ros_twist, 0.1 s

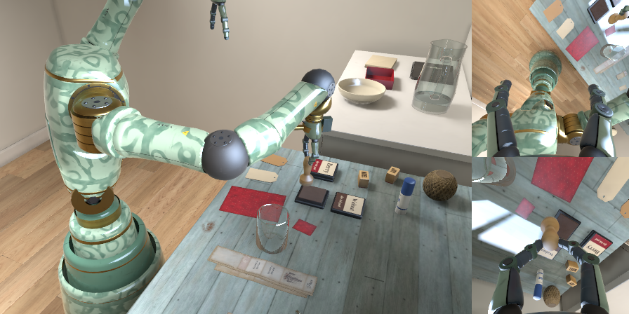R 480 -282 148, 0 0 -100, 20 98 0, 14, tips 0 -13 96, 0 12 96. L 354 -51 388, 0 0 -100, 0 -100 0, 83, tips 0 50 96, 0 -49 97. Camera 75 -867 596, 31 78 -54, 93 -37 0

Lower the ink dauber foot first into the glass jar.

right_twist: {linear: {x: -0.152, y: -0.098, z: 0.061}, angular: {x: 0.00, y: 0.00, z: 0.00}}
right_gripper: {position: 0.000}
right_thumb: {thumb_x: 0.000, thumb_y: 0.000, thumb_z: 0.000}
right_index: {index_x: 0.000, index_y: 0.000, index_z: 0.000}
left_twist: {linear: {x: 0.000, y: 0.000, z: 0.000}, angular: {x: 0.00, y: 0.00, z: 0.00}}
left_gripper: {position: 0.083}
left_thumb: {thumb_x: 0.000, thumb_y: 0.000, thumb_z: 0.000}
left_index: {index_x: 0.000, index_y: 0.000, index_z: 0.000}
